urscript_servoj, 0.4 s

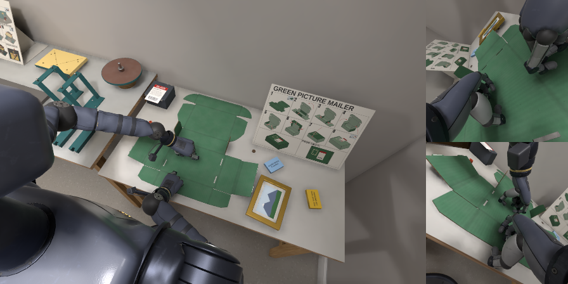R joints 2 15 -67 105 -33 -77 72, 331 11 -2, 11 0 -99, 99 0 11, 22, tips 16 21 106, 17 72 107, 6 44 74, -10 40 66, -21 39 59. L joints 59 24 -103 76 95 -22 -53, 486 -3 -1, 15 -7 -99, -3 100 -8, 21, tips 15 -22 105, 17 -73 108, 6 -44 74, -10 -40 66, -21 -39 60. Torso joints 810. Base. Camera 81 -221 885, 51 13 -85, 32 -95 4
servoj([0.0353, 0.2579, -1.1655, 1.8367, -0.5689, -1.3389, 1.2550]) # right
rq_move(197) # right
set_thumb([0.016, 0.021, 0.106]) # right
set_index([0.017, 0.072, 0.107]) # right
set_middle([0.006, 0.044, 0.074]) # right
set_ring([-0.010, 0.040, 0.066]) # right
set_little([-0.021, 0.039, 0.059]) # right
servoj([1.0222, 0.4178, -1.7914, 1.3263, 1.6575, -0.3805, -0.9227]) # left
rq_move(198) # left
set_thumb([0.015, -0.022, 0.105]) # left
set_index([0.017, -0.073, 0.108]) # left
set_middle([0.006, -0.044, 0.074]) # left
set_ring([-0.010, -0.040, 0.066]) # left
set_little([-0.021, -0.039, 0.060]) # left
set_torso([0.810])
set_base([0.000, 0.000, 0.0000])

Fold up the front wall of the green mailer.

servoj([0.0641, 0.2499, -1.1418, 1.8074, -0.5322, -1.3195, 1.2375]) # right
rq_move(196) # right
set_thumb([0.016, 0.021, 0.108]) # right
set_index([0.016, 0.072, 0.107]) # right
set_middle([0.006, 0.044, 0.075]) # right
set_ring([-0.010, 0.041, 0.066]) # right
set_little([-0.021, 0.039, 0.060]) # right
servoj([0.9491, 0.4093, -1.7382, 1.2673, 1.7430, -0.3897, -1.0703]) # left
rq_move(183) # left
set_thumb([0.021, -0.016, 0.112]) # left
set_index([0.016, -0.073, 0.108]) # left
set_torso([0.808])
set_base([0.000, 0.000, -0.0001])
